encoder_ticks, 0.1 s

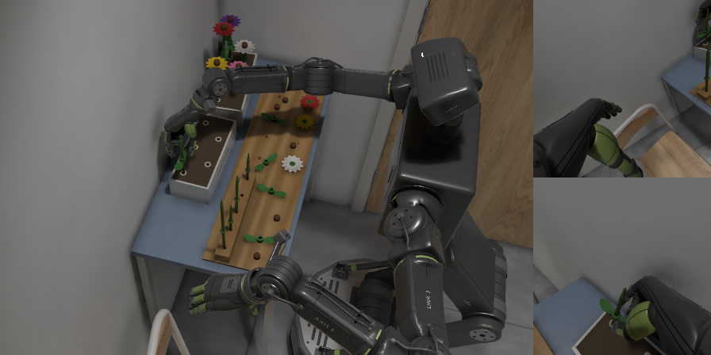R joints 68 16 -56 59 69 -59 21, 651 -23 916, -15 39 -91, 95 32 -2, 16, tips 15 25 125, 15 69 125, 6 44 74, -10 40 66, -21 39 59. L joints 54 104 -38 116 94 -67 19, 382 448 1071, 0 0 -100, -100 0 0, 96, tips 15 12 123, 21 -106 124, 4 -106 125, -13 -107 122, -28 -104 102. Torso joints 395. Base. Camera 221 992 2254, 11 -60 -80, -97 -25 5
2818,2231,1416,2717,2832,1372,2284,16,15,25,125,15,69,125,6,44,74,-10,40,66,-21,39,59,2666,3228,1619,3371,3112,1290,2265,96,15,12,123,21,-106,124,4,-106,125,-13,-107,122,-28,-104,102,395,0,0,2048

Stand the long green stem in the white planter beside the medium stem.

2837,2252,1429,2736,2845,1340,2285,3,16,32,124,16,62,124,6,44,74,-10,40,65,-21,39,59,2666,3228,1619,3371,3112,1290,2266,96,15,12,123,21,-106,124,4,-106,125,-13,-107,122,-28,-104,102,395,0,0,2048
